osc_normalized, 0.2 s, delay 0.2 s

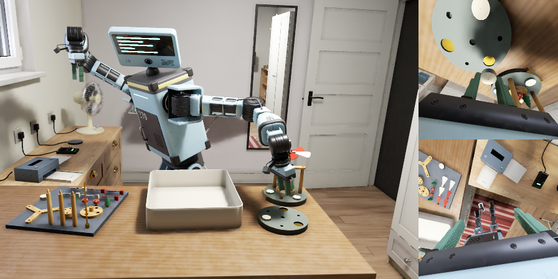R 412 -131 490, 0 0 -100, 0 -100 0, 110. L -142 771 109, -24 4 -97, -18 -98 1, 33. Base. Camera 864 1630 666, -56 -78 -27, -82 58 3

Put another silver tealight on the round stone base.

[0.000, 0.000, 0.000, 0.000, 0.000, 0.000, -1.00, -0.004, 0.004, -0.068, 0.000, 0.000, 0.000, 0.46, 0.000, 0.000, 0.000]
